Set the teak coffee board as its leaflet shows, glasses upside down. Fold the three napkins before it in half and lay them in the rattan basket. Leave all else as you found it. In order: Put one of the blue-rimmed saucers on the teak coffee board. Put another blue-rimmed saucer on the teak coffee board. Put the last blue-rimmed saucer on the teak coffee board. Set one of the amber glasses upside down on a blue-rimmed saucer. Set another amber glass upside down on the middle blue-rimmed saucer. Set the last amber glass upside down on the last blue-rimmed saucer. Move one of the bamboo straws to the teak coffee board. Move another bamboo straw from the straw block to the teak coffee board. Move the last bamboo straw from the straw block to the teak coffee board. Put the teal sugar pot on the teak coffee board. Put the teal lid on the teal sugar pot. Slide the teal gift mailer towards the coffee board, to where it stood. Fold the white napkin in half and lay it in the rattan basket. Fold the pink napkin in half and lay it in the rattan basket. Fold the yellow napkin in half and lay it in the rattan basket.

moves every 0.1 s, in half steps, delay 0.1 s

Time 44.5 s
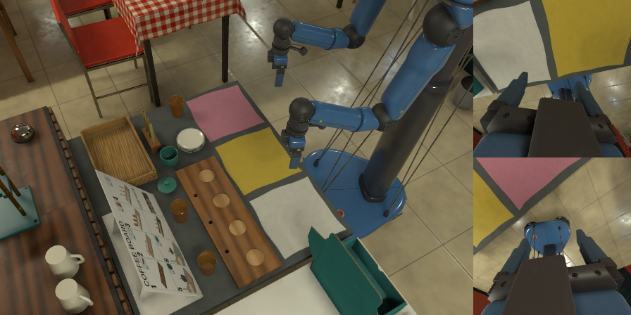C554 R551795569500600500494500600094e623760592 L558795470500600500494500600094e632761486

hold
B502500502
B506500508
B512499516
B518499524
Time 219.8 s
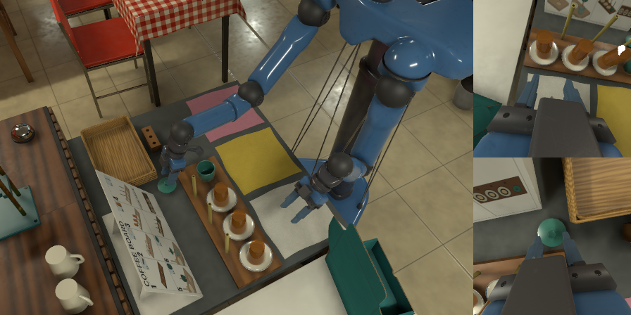C554 R449822461473595485453500588037e523776524 L552798413441574468452500588051e623812474

hold
R500500500500500500497
hold
hold
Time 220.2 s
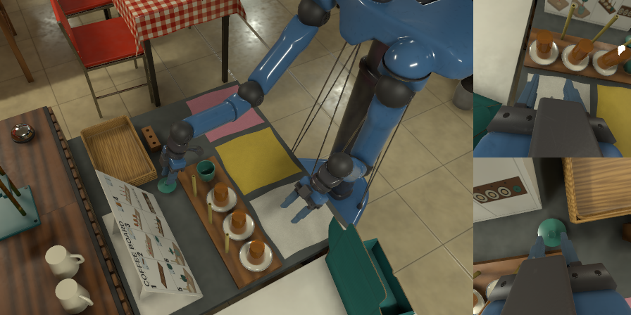C554 R448822461473595485453500588034e523775524 L552798413441574468452500588051e623812474

hold
R500502500
R498506499
R498510499
R498510499
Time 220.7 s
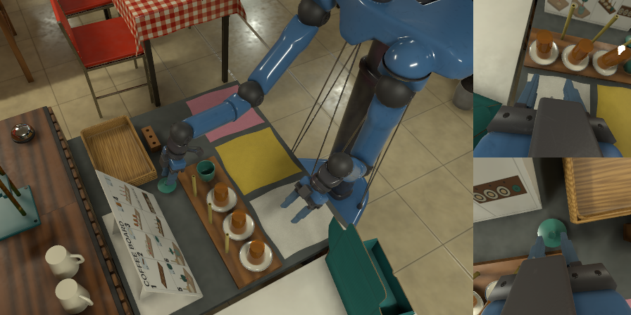C554 R448824461473595485453500588034e522775524 L552798413441574468452500588051e623812474

R498510499
R497508498500500503500
R498510499
R498510499
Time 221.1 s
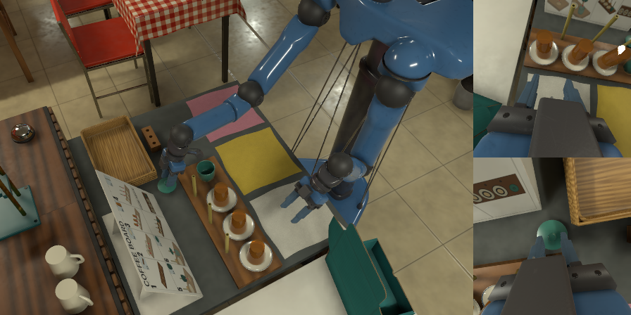C554 R448826461472595486453499588034e523775524 L552798413441574468452500588051e623812474

R497510500
R496508499
R498506499
hold
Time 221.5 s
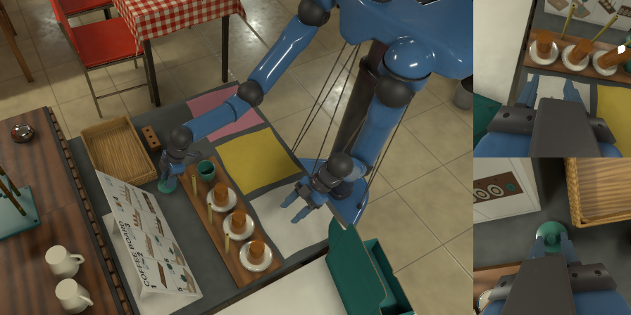C554 R447828460472595485453500588034e522774523 L552798413441574468452500588051e623812474

hold
R500500500
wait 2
R502500501500502500495
hold
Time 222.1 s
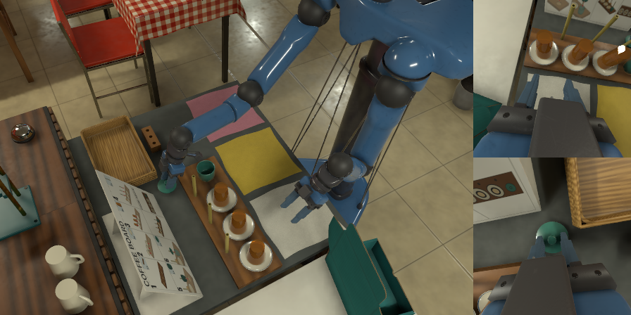C554 R447828460472595486453500588034e522775523 L552798413441574468452500588051e623812474

hold
hold
R500498500500500500495
hold
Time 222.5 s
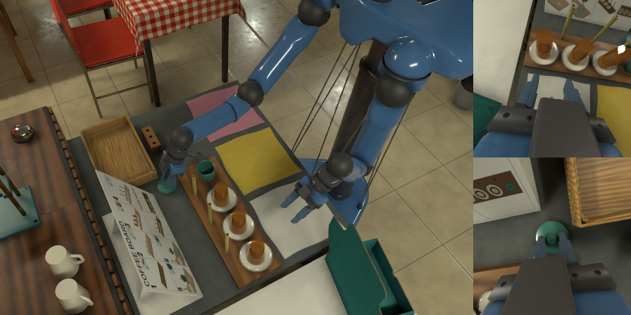C554 R447828460472595486453499588024e522775523 L552798413441574468452500588051e623812474

R500500500500500500495
R500500500
R500500500500500500495
hold
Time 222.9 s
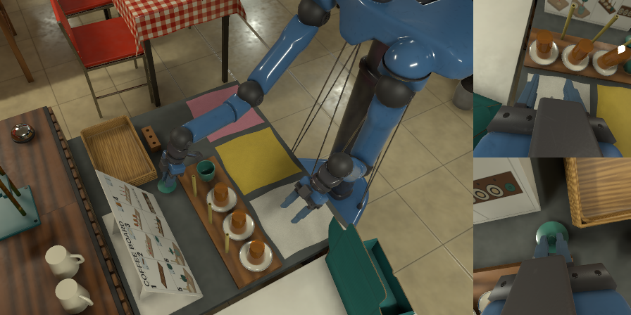C554 R447828460472595486453499588016e522774523 L552798413441574468452500588051e623812474

R500500500500500500495
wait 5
R499484502
R500468503
R502450504498498499500
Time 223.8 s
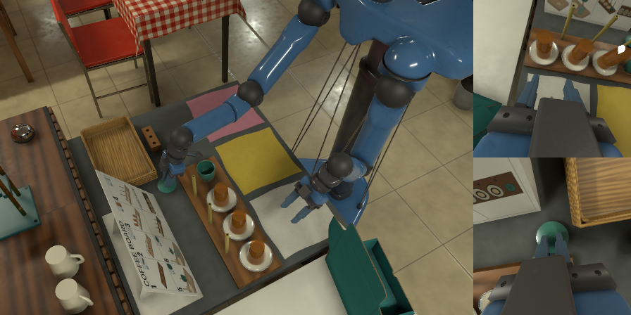C554 R447825461472595486453500588016e522774523 L552798413441574468452500588051e623812474

R504440508
R512436514
R524442518
R532448521501500498500
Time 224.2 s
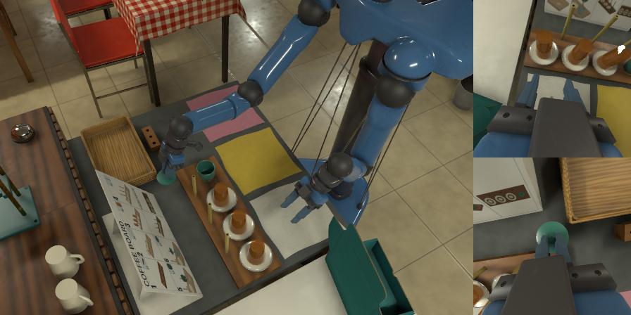C554 R449813463472595485453500588016e523777525 L552798413441574468452500588051e623812474

R538456523
R546472525
R557490528
R561498529
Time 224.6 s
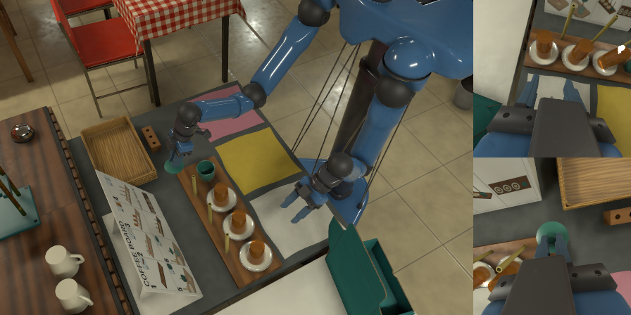C554 R458805468473595485452500588016e528784528 L552798413441574468452500588051e623812474

R562498527
R562498527
R562500524
R559504505
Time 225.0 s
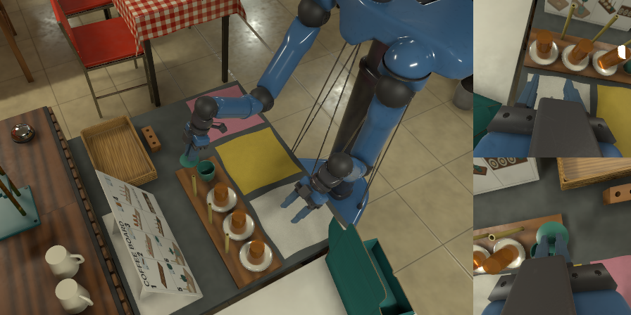C554 R472805474473595485453500588016e536792532 L552798413441574468452500588051e623812474

R553506483
R541508476
R528506476
R515502486
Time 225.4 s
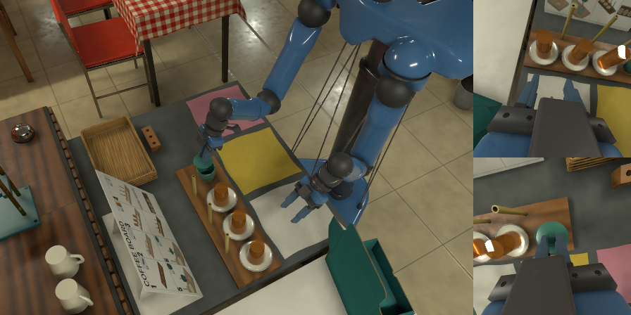C554 R482806471473595485453500588016e541794531 L552798413441574468452500588051e623812474

hold
hold
R500500500
hold
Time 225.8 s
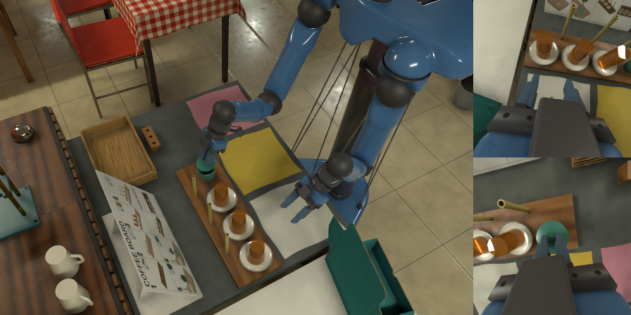C554 R483806470473595485453500588016e541794531 L552798413441574468452500588051e623812474

hold
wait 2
R502504501
R502510501
R502514501
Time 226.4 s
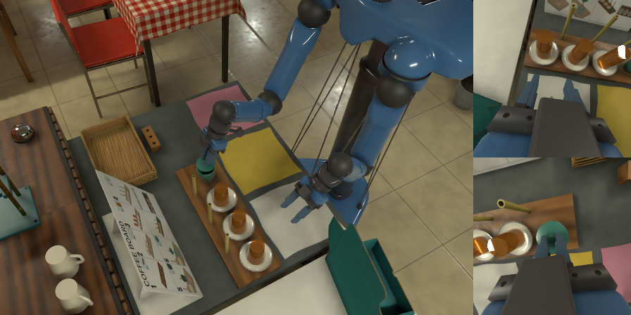C554 R483807470473595485453500588016e542794531 L552798413441574468452500588051e623812474

R502512501
R500508500
hold
hold
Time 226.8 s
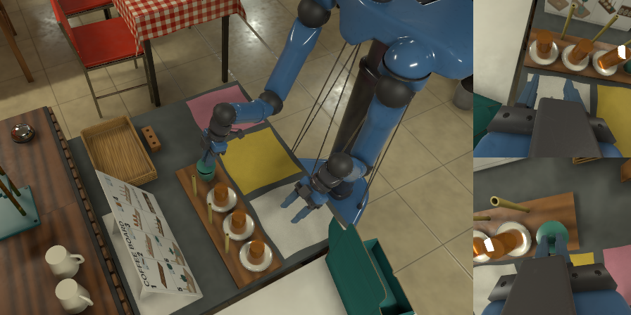C554 R483809470473595485452500588016e542795532 L552798413441574468452500588051e623812474

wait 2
R502500501
R503502500
R501504498
R500506500
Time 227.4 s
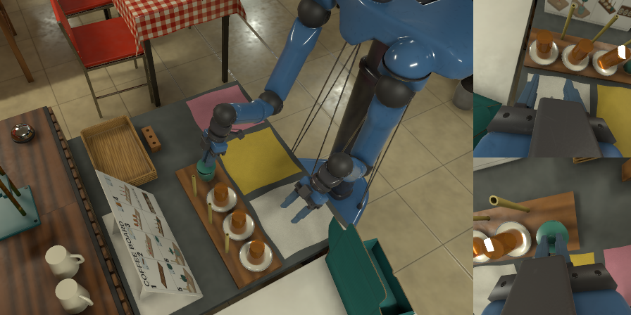C554 R484810470473595485452500588016e543795532 L552798413441574468452500588051e623812474

R500506500
R500504500
R500506500
R500508500
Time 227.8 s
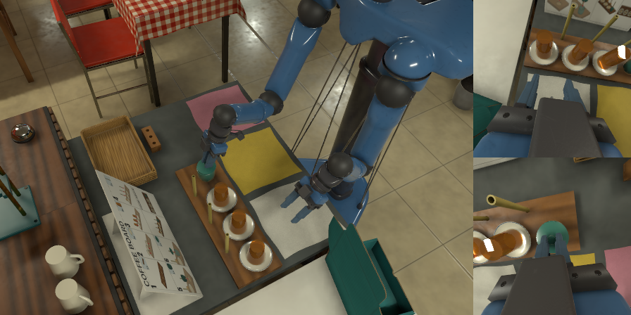C554 R484811470473595485452500588016e543795533 L552798413441574468452500588051e623812474

R500508500
R502500501
hold
R500500500
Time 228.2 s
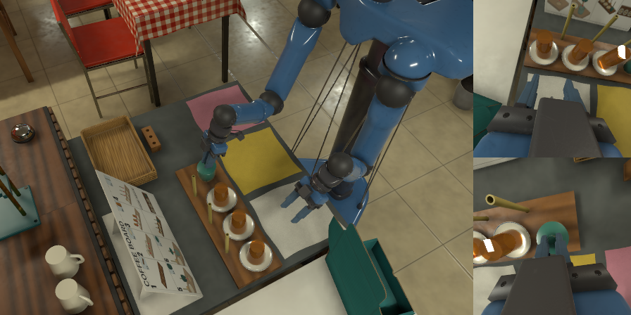C554 R484811470473595485453500588016e543795533 L552798413441574468452500588051e623812474

hold
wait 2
R500498500
R498498499
R498498499499500504500
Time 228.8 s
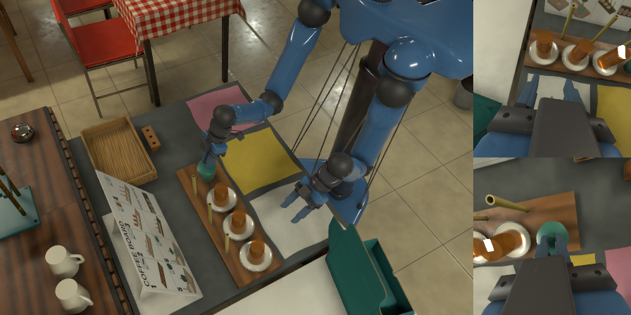C554 R483811470473595485452500588016e543795532 L552798413441574468452500588051e623812474

R497498500498500506500
R502498501498500509500
R502498501497500510500
R502500501498500509500
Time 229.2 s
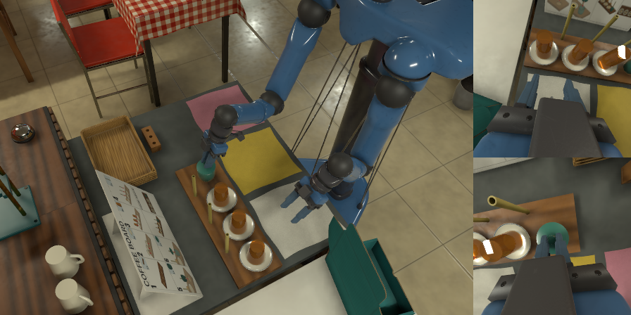C554 R483811470468593484452499588016e545797534 L552798413441574468452500588051e623812474

R502500501498500506500
R500500500
hold
hold
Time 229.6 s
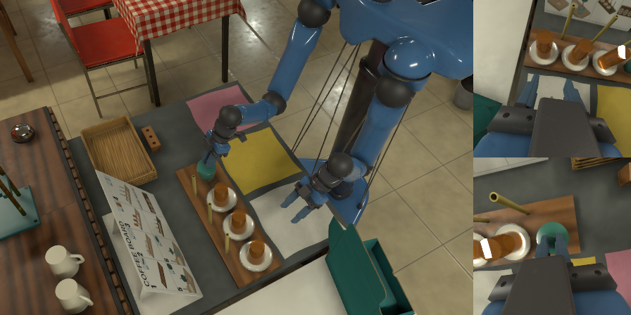C554 R483811470465592483452498588016e546798535 L552798413441574468452500588051e623812474

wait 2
R500500500
R500502500
R502504501
R502504501
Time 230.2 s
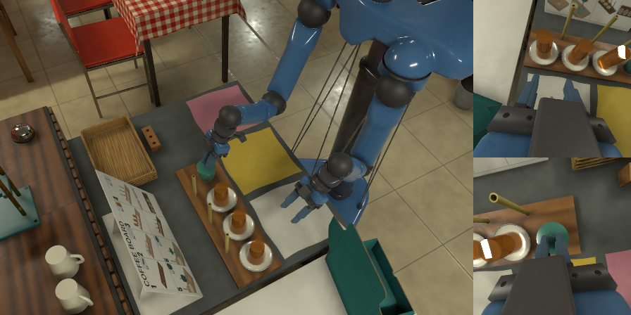C554 R483812470465592483453498588016e546798535 L552798413441574468452500588051e623812474

R500502500
R500502500
R500504500
hold
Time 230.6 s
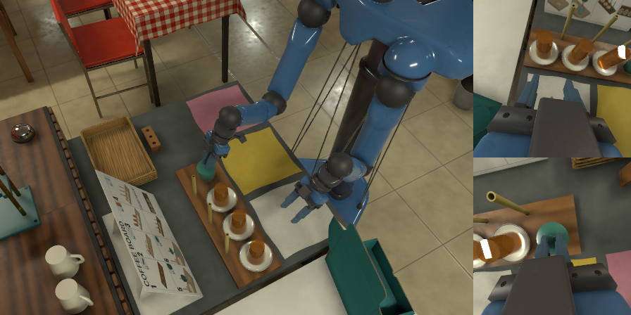C554 R483812470465592483452498588016e546798535 L552798413441574468452500588051e623812474

R502502501
hold
R500504500
hold
R500500500500500500500
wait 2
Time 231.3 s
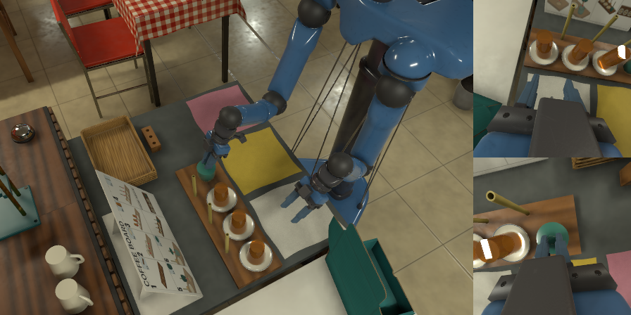C554 R483812470465592483453498588016e547798535 L552798413441574468452500588051e623812474

hold
hold
hold
R500500500500500500520
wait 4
